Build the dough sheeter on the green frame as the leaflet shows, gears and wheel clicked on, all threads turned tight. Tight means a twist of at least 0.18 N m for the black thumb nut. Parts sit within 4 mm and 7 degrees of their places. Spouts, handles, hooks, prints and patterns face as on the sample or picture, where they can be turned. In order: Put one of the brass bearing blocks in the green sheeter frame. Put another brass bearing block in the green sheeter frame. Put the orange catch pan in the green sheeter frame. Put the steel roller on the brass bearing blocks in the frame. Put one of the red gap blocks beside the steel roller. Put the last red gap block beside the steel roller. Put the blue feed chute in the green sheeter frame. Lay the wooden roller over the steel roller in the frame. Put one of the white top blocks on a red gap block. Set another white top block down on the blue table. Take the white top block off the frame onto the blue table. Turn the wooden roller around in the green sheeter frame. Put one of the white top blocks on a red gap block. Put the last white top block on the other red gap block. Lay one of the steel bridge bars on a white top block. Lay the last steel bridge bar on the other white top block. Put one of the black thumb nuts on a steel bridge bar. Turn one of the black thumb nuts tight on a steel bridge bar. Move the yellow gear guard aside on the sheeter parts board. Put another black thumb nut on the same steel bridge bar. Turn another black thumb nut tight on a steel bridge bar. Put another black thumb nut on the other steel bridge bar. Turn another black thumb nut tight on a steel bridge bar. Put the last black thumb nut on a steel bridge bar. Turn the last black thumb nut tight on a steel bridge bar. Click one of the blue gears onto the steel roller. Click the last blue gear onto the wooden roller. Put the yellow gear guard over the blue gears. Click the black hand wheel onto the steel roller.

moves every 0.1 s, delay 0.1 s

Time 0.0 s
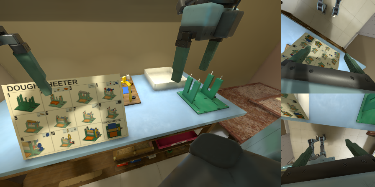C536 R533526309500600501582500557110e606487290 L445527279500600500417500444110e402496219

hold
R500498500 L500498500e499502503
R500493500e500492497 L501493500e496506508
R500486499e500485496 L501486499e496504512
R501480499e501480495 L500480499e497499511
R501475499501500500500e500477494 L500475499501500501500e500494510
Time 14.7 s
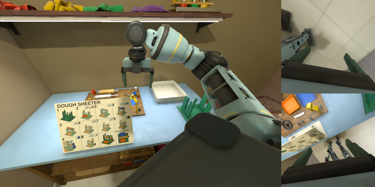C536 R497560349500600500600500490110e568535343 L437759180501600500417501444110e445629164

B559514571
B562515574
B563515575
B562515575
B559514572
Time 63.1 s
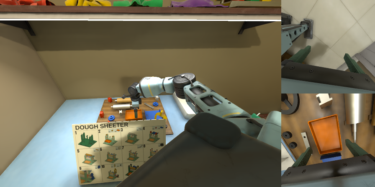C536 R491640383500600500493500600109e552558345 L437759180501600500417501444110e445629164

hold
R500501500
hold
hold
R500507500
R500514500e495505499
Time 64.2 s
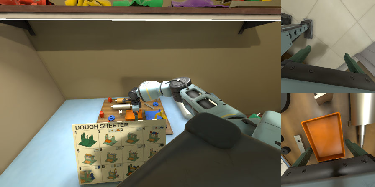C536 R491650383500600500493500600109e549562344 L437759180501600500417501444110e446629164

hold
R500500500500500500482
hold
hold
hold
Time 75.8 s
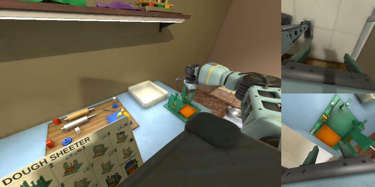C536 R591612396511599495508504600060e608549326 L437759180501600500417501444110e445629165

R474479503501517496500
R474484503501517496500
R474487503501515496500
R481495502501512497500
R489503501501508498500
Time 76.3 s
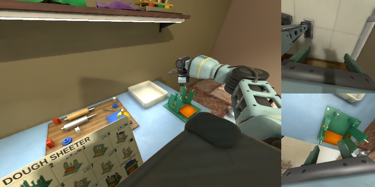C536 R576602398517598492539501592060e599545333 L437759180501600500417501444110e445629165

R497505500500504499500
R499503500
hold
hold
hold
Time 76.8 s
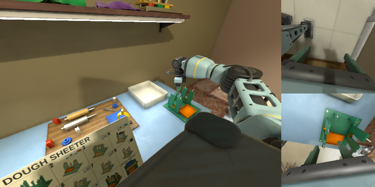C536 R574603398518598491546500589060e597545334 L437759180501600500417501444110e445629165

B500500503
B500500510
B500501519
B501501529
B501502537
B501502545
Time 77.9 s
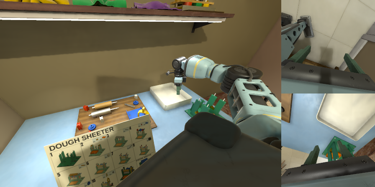C536 R573603398518598491545500589060e597545334 L437759180501600500417501444110e445629165

B502503578
B501503580
B501503580
B501503580
B502503579
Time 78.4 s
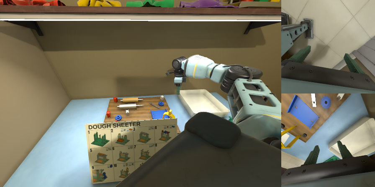C536 R574603398518598491545500589060e597545334 L437759180501600500417501444110e445629165

B502503577
B501503573
B501503569
B501502563
B501502558
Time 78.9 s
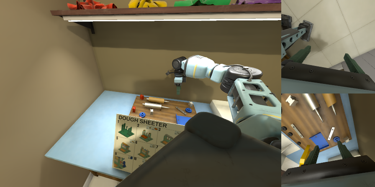C536 R574603398518598491546500589060e594545336 L437759180501600500417501444110e446629164

B501502551
B501502543
B501501535
B501501527
B500501517
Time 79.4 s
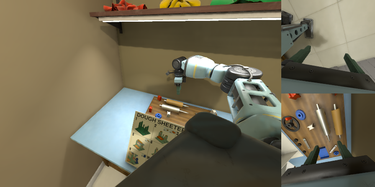C536 R574603398518598491546500589060e597545334 L437759180501600500417501444110e445629165

B500501508
hold
hold
hold
hold
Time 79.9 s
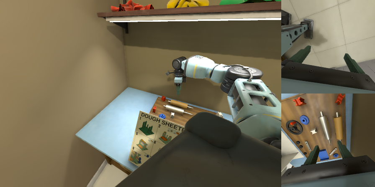C536 R574603398518598491546500589060e597545334 L437759180501600500417501444110e445629165

hold
R500506499
R501515499
R501527498
R501536497
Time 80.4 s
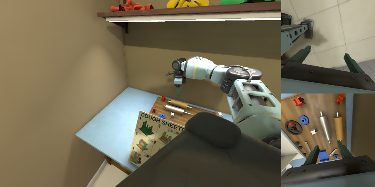C536 R574608398518598491546500589060e597547334 L437759180501600500417501444110e445629165

R502542497500501500500
R502543497
R501538497
R501530498500500500500
R501520499
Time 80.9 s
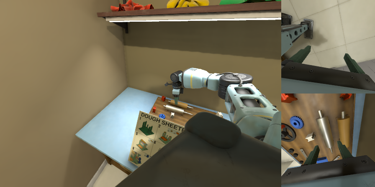C536 R574627396518598491546500589060e596553335 L437759180501600500417501444110e445629165

R500513500e495501503
R499507500
R500503500
R501502500
R500502500
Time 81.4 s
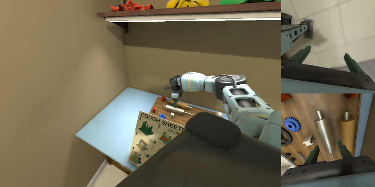C536 R575635396518598491546500589060e594555336 L437759180501600500417501444110e445629165

hold
R500500500
hold
hold
R500506499
R499514498500499500500
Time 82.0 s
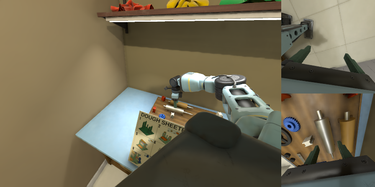C536 R575635396518598491546500589060e594555336 L437759180501600500417501444110e445629165

R499521498
R500524499500499500500
R500522500
R500519500
R500513500
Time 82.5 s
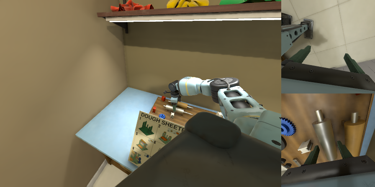C536 R574646396518598491545500589060e591560337 L437759180501600500417501444110e445629165

R500508500
R500504500
hold
R500500500
R500499500500500499460
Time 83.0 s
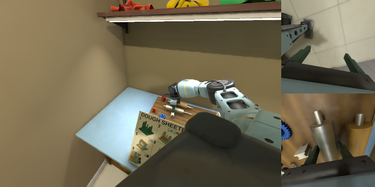C536 R574650396518598491545500589060e590561337 L437759180501600500417501444110e445629165

R500500500500500500460
R500500500500500500460
R500500500500500500490
R500500500500500500490
R500500500500500500490
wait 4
R501493500500499500500
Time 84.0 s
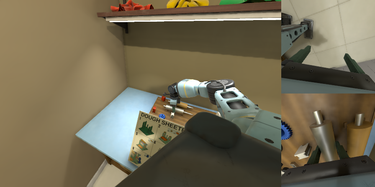C536 R574649396519598491545500589048e590561337 L437759180501600500417501444110e445629165

R503485500500497500500
R509472500500492501500
R515461499500487501500
R523458499500485501500
R528460499500484501500
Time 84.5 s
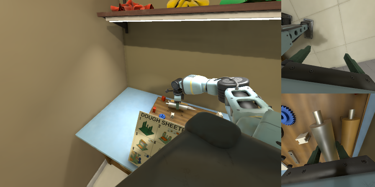C536 R580637395519598494531500595048e597556334 L437759180501600500417501444110e445629165

R531461498500483501500
R531461498500483500500
R531462498500483500500
R531462498500483500500
R531461498500483499500
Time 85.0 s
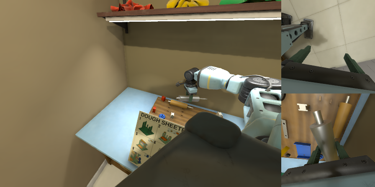C536 R597616394519598500499500600048e611551324 L437759180501600500417501444110e445629165

R531462498500483499500
R529464498500484499500
R526468499500486499500
R518476499500490499500
R511484499500494499500
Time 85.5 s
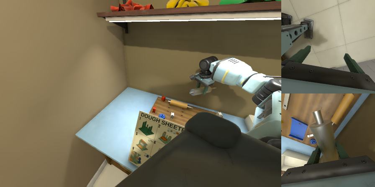C536 R613598393519598506470500595048e619550315 L437759180501600500417501444110e445629165

R505491500
hold
hold
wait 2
B500500499
B499500494
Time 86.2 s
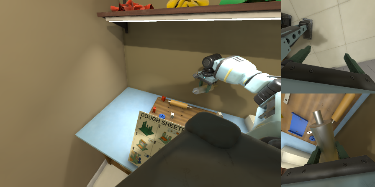C536 R615596393520598507467500594048e620549314 L437759180501600500417501444110e445629165

B497501484
B494502472
B491503461
B489503452
B488504443
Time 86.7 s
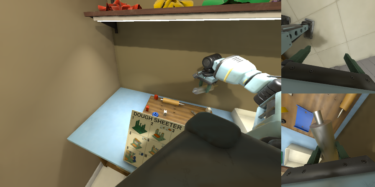C536 R615596393520598507467500594048e618549317 L437759180501600500417501444110e446629164

B487504436
B485505430
B484505426
B484505423
B484506423
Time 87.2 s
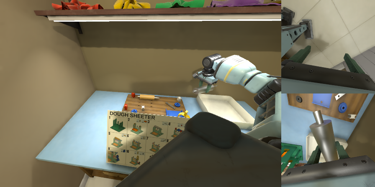C536 R615596393520598507467500594048e616549319 L436759180501600500417501444110e446629164

B484506424
B484505427
B485505431
B487504437
B489504445
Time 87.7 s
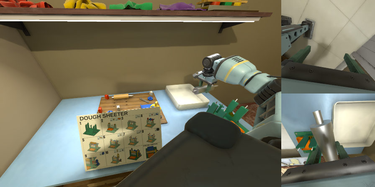C536 R615596393519598507467500594048e617549318 L436759180501600500417501444110e446629164

B491503454
B492502464
B494501475
B497501486
hold
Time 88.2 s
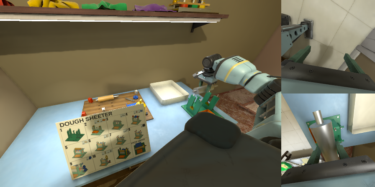C536 R615596393519598507467500594048e619549315 L436759180501600500417501444110e445629165

hold
hold
hold
hold
hold
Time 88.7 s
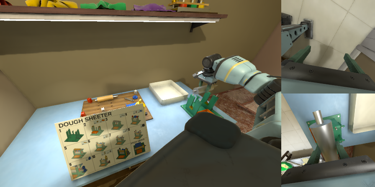C536 R615596393520598507467500594048e619549314 L437759180501600500417501444110e445629165

hold
R500489500
R502481501
R508479504
R516485507500501500500
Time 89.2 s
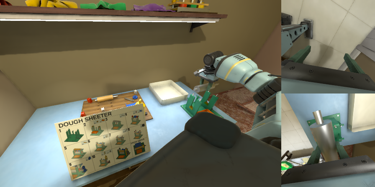C536 R616591394519598507467500594048e619549315 L437759180501600500417501444110e445629165

R523503510
R527522512
R522533509500501499500
R513534505
R505526502
